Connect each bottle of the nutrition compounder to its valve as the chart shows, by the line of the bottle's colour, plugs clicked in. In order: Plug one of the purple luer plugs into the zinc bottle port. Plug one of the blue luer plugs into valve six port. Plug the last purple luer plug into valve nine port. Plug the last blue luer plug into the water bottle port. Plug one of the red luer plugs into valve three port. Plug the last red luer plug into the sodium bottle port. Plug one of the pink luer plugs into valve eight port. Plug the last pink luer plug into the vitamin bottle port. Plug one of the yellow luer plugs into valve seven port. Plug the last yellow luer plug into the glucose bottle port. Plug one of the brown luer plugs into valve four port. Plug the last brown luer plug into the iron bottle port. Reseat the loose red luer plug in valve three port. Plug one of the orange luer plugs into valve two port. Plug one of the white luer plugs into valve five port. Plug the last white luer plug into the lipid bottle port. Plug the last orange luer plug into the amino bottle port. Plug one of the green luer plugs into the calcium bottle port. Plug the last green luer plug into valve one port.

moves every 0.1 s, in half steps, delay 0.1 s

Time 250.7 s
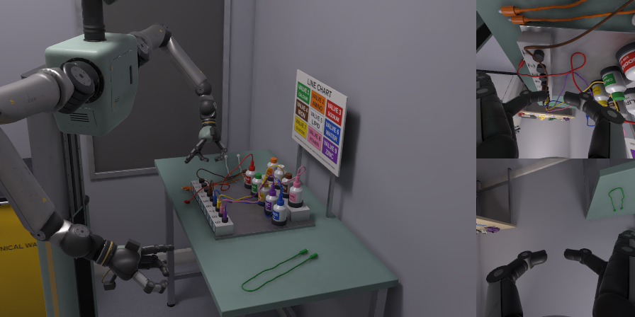C522 R463689520588546506493500600024t500478629i523599632m500520631r477602629e363589517 L483713759505587451598504517023t500521629i523399631m500480631r477397629e425596802

L564526600542552509500
L562528597543552505500
L560528597545552500500
L560530597546552496500
L557530592543550492500
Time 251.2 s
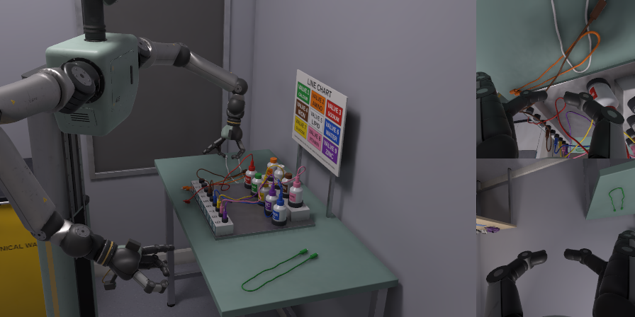C522 R463689520588547506493500600024t500478629i523599632m500520631r477602629e363589517 L498720785488598487597509476023t500521629i523399631m500480631r477397629e442611795

L553532584543550488500
L547534573538546485500
L534534553530534485500
L520532533520522488500
L509520517
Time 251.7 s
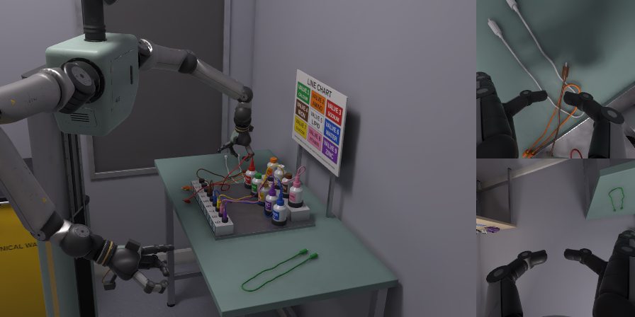C522 R463689520588546506493500600024t500478629i523599632m500520631r477602629e363588517 L510729805501597523581513442023t500521629i523399631m500480631r477397629e449617790

hold
hold
hold
L500498500
hold
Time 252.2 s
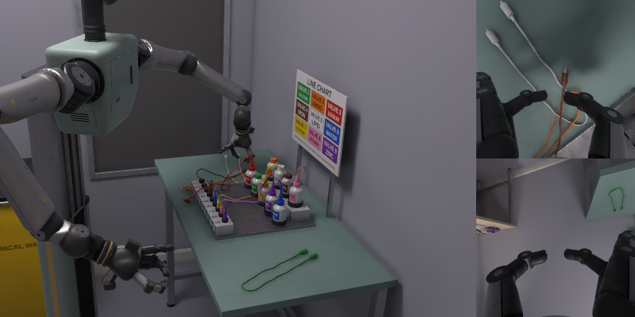C522 R463689520588546506493500600024t500478629i523599632m500520631r477602629e363589517 L511730806502597524580513442023t500521629i523399631m500480631r477397629e449618790

hold
hold
hold
hold
hold
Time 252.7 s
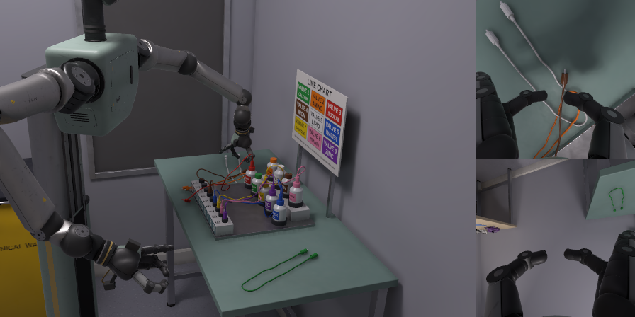C522 R463689520588546506493500600024t500478629i523599632m500520631r477602629e363589517 L511730806502597524580513442023t500521629i523399631m500480631r477397629e449618790

hold
hold
hold
hold
hold
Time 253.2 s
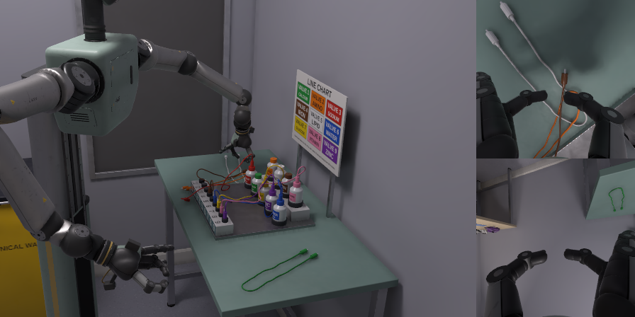C522 R463689520588546506493500600024t500478629i523599632m500520631r477602629e363589517 L511730806502597524580513442023t500521629i523399631m500480631r477397629e449618790

hold
hold
hold
hold
hold
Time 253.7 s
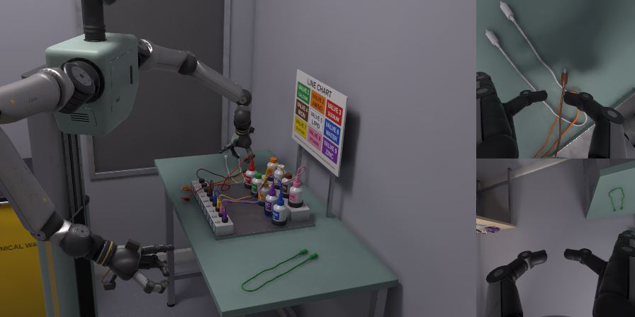C522 R463689520588546506493500600024t500478629i523599632m500520631r477602629e363589517 L511730806502597524580513442023t500521629i523399631m500480631r477397629e449618790

hold
hold
hold
hold
hold
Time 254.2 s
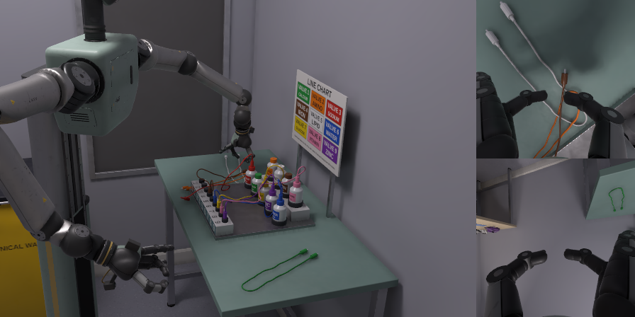C522 R463689520588546506493500600024t500478629i523599632m500520631r477602629e363589517 L511730806502597524580513442023t500521629i523399631m500480631r477397629e449618790

hold
hold
hold
hold
hold
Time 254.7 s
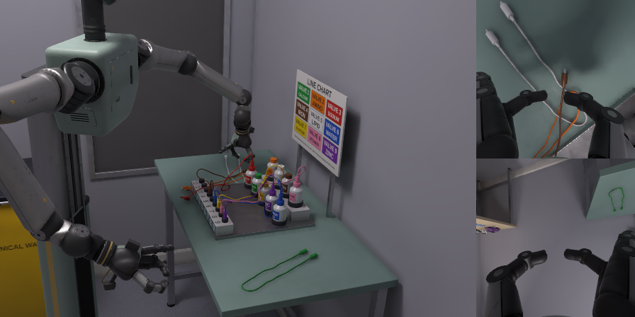C522 R463689520588546506493500600024t500478629i523599632m500520631r477602629e363589517 L511730806502597524580513442023t500521629i523399631m500480631r477397629e449618790

hold
hold
hold
hold
hold
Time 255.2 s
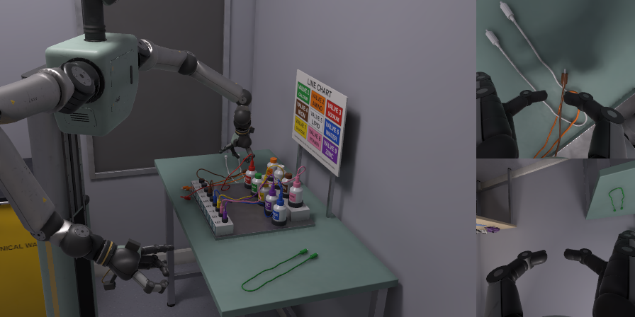C522 R463689520588546506493500600024t500478629i523599632m500520631r477602629e363589517 L511730806502597524580513442023t500521629i523399631m500480631r477397629e449618790

hold
hold
hold
hold
hold
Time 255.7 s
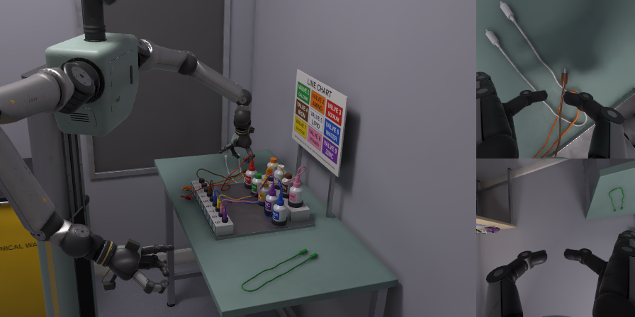C522 R463689520588546506493500600024t500478629i523599632m500520631r477602629e363589517 L511730806502597524580513442023t500521629i523399631m500480631r477397629e449618790

hold
hold
hold
hold
hold
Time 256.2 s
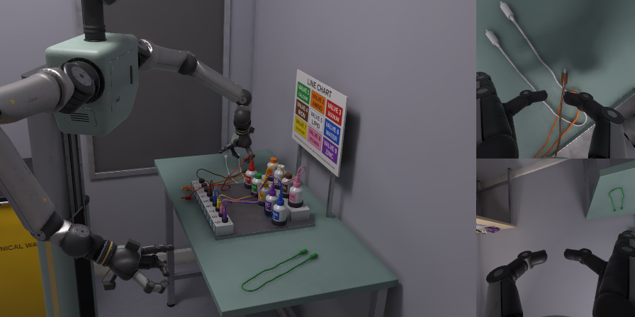C522 R463689520588546506493500600024t500478629i523599632m500520631r477602629e363589517 L511730806502597524580513442023t500521629i523399631m500480631r477397629e449618790

hold
hold
L509518505
L519540507500498498500
L519550505500496498500
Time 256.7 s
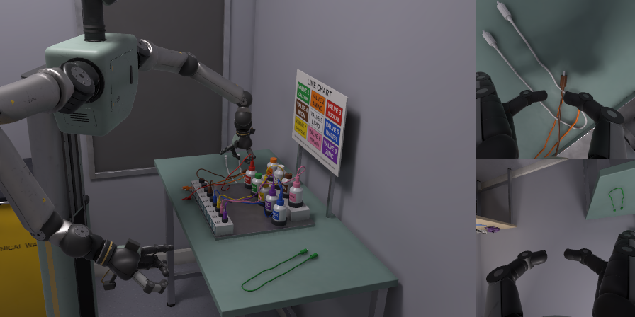C522 R463689520588546506493500600024t500478629i523599632m500520631r477602629e363588517 L513733806502597524580513442023t500521629i523399631m500480631r477397629e450619789

L513550506502496500500
L505544503
L498534500
L496518501
L498510500500500498500
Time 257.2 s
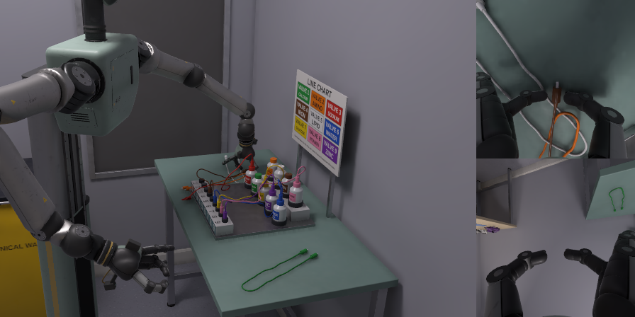C522 R463689520588546506493500600024t500478629i523599632m500520631r477602629e363588517 L515745807501597524582513444023t500521629i523399631m500480631r477397629e456628781

hold
Lt500501501
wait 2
L496504501t500498501i500498498m500504500
L496506499t500496501m500505500
Lm500505500
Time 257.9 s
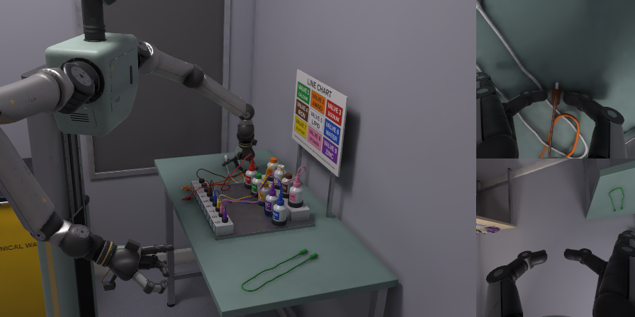C522 R463689520588546506493500600024t500478629i523599632m500520631r477602629e363589517 L515745807502597524582512444019t500519628i523400631m500482631r477397629e456629780

Lt500497501m500505500
Lt500497501m500505500
Lm500505500
L498502498t500497500m500505500
L498500498t500497500m500500501
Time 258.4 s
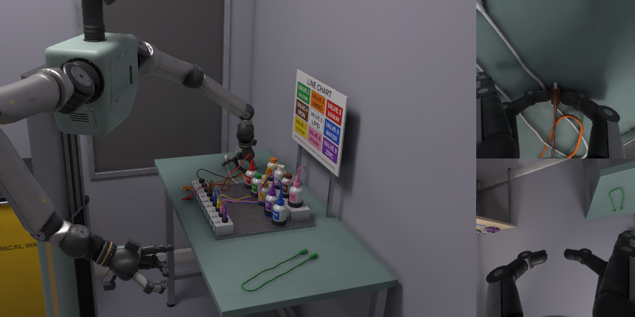C522 R463689520588546506493500600024t500478629i523599632m500520631r477602629e363589517 L515745807502597524582512444011t500515629i523400632m500486631r477397629e456629780

L498500500t500495497i500499499m500510495r500502502
Lt500489493i500501501m500519488r500506505
Lt500485489i500505504m500526481
Lt500486491i500507505m500523484r500506505
Lt500486491i500507505m500524483r500506505
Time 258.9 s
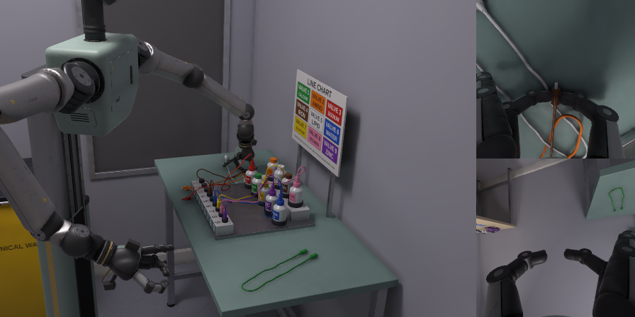C522 R463689520588546506493500600024t500478629i523599632m500520631r477602629e363589517 L515746807502597524582513444007t500513628i523403634m500488630r477402633e456629780

L498498498t500489493i500507505m500520487r500506505
L498490498t500492495i500507504m500516491r500507505
L498480500t500493496i500507504m500513493r500506504
L498464502i500505503
L498456500i500506503r500503502
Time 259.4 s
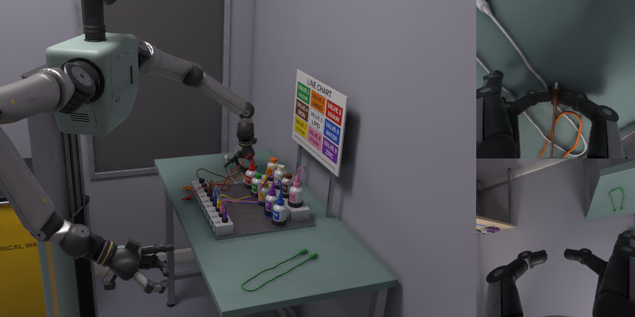C522 R463689520588546506493500600024t500478629i523599632m500520631r477602629e363588517 L515741807502597524582513444007t500513628i523415642m500488630r477411640e455626783

L498468500r500503502
hold
Li500503501r500501501
Li500503501
hold
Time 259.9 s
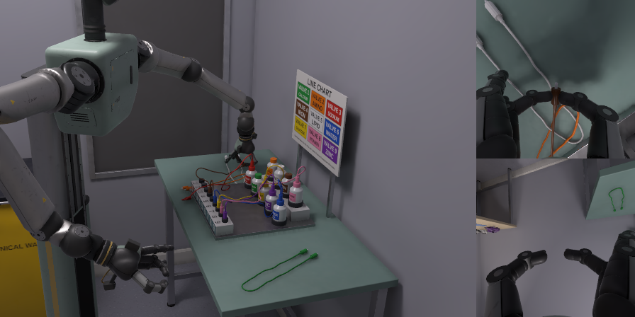C522 R463689520588546506493500600024t500478629i523599632m500520631r477602629e363589517 L515738807502597524582513444007t500513628i523421644m500488630r477413642e454624784

Lr500498499
L492478501494494501500
L486442500482484501500
L481412497470474501500t500492496m500515492
L478396490462466503500
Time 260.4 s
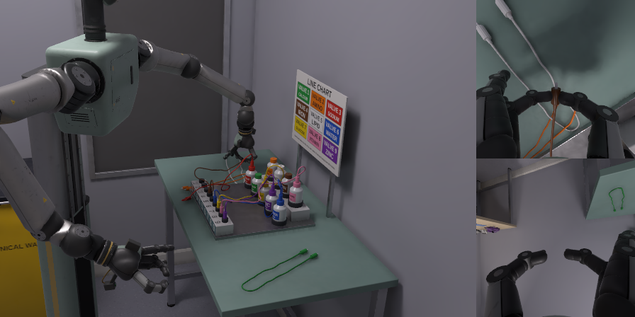C522 R463689520588546506493500600024t500478629i523599632m500520631r477602629e363588517 L513730807500599515586508450007t500513628i523422645m500488630r477413641e452621787

L478400477458462505500t500491495m500517490
L480408467457456508500t500489493m500519487
L482420456459454509500t500487492m500521485
L485424450459454507500t500486490m500523483
L483430450458456503500t500484489m500525481
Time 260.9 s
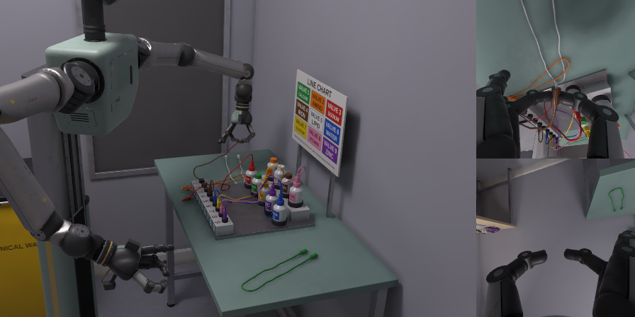C522 R463689520588546506493500600024t500478629i523599632m500520631r477602629e363589517 L509705798497597478599500485006t500513628i523422645m500489631r477413641e446610793

L481430449458454501500
L482432446457452497500
L486434444458454493500
L490438433460454491500e410420522
L498444417463454488500e411432514
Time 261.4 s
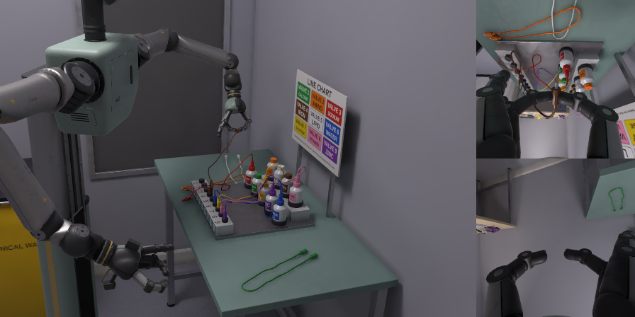C522 R463689520588546506493500600024t500478629i523599632m500520631r477602629e363589517 L506686781520580444594499533006t500513628i523422645m500489631r477413641e424593802

L505454404467454485500e418454508
L514464392471454485500e434474505
L522470384475454484500
L526474384478454481500
L529478387481458483500
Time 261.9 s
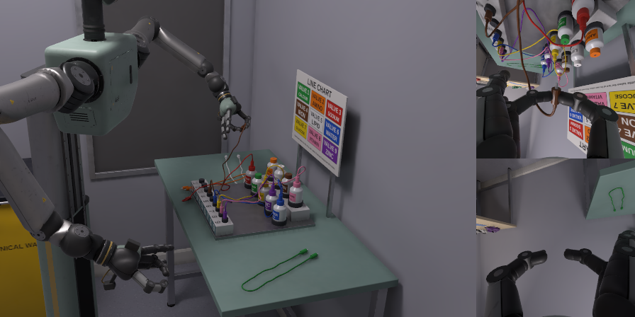C522 R463689520588546506493500600024t500478629i523599632m500520631r477602629e363589517 L511677755551563442576499565006t500513628i523422645m500489630r477413641e411586803

L533482385485462484500
L535488384487466486500
L536494390492472487500
L533496389494476489500
L524500382494478491500
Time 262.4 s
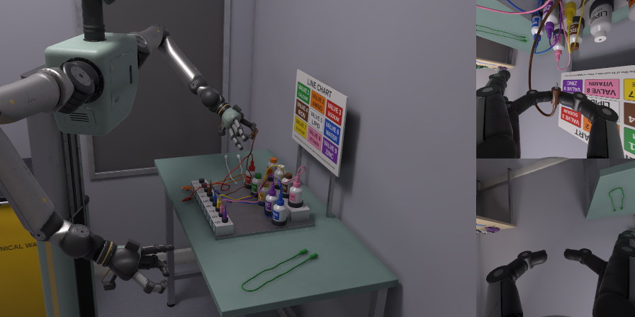C522 R463689520588547506493500600024t500478629i523599632m500520631r477602629e363589517 L522673721576548456550499587006t500513628i523422645m500489630r477413641e425598802

L497504391495482493500
L453512407497490494500
L418518435499498496500t500486490i500501500m500524482
L397524467500504498500t500485490
L391532493498506498500t500485489m500525481
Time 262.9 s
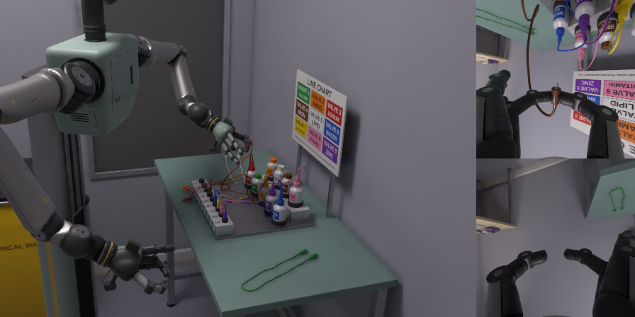C522 R463689519588546506493500600024t500478629i523599632m500520631r477602629e363588517 L509678699580545461544500590006t500513628i523423645m500489630r477413641e437613797

L392540511498506498500
L399550526500506498500
L409562538500508498500
L425572548500508500500
L445582554500508500500t500487491i500500501m500522485e492508501
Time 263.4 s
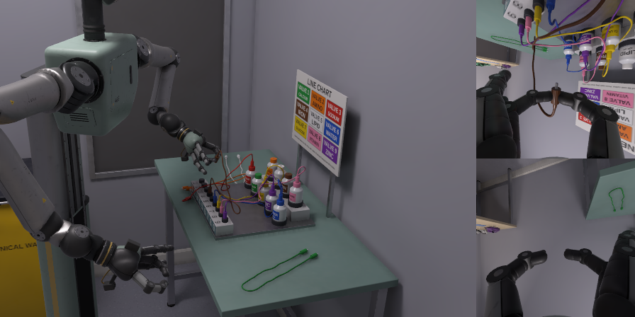C522 R463689520588546506493500600024t500478629i523599632m500520631r477602629e363589517 L483693707578544455550500587006t500513628i523423645m500489630r477413641e430616798

L469594556500508500500t500490494i500503502m500517490r500501500e507520493
L496600549500506500500t500493496i500503501m500513493e512536486
L510596537500504500500i500501500r500499499e515544481
L514582520t500492495i500499499m500514491
L512558510m500514492
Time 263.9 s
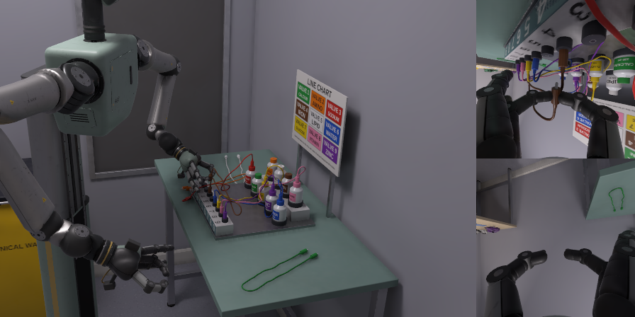C522 R463689520588546506493500600024t500478629i523599632m500520631r477602629e363589517 L481716717576543451554500584006t500513629i523425646m500489631r477417644e432623795

L501530504t500490494i500498499m500516490
Lt500489493m500519488r500494496
Lt500487492m500521486
L491510506t500486491i500499500m500523484
L491506506t500483489m500526480
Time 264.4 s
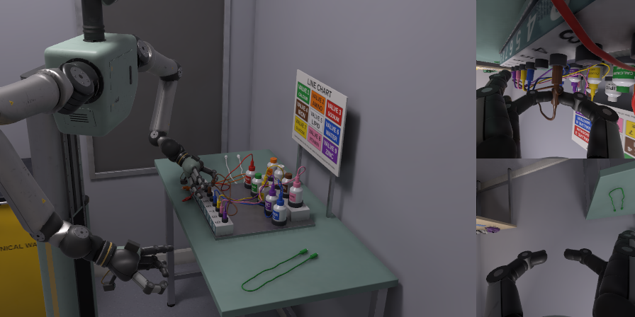C522 R463689519588546506493500600024t500478629i523599632m500520631r477602629e363589517 L483720717576543451554499584006t500513629i523423645m500489631r477416643e434628793

L493500505
L494490503
L496476503m500527480
L496466501
L498460500
